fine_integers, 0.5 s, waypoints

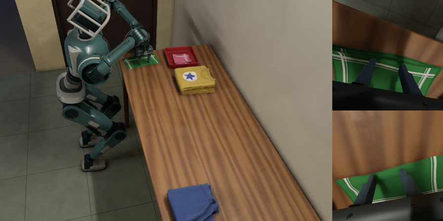R 403 110 27, 0 3 -100, -99 -11 -1, 50. L 384 204 25, 1 -8 -100, 99 12 0, 49. Base. Camera 34 -1677 1384, 21 67 -71, 97 -25 5
40288,10981,2733,-23225,20816,221,4990,38359,20376,2466,20402,23070,-813,4896,0,0,0

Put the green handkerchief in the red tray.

40479,10962,1329,-23336,20795,146,4990,38407,20282,1213,20287,23163,-805,4896,1,0,0
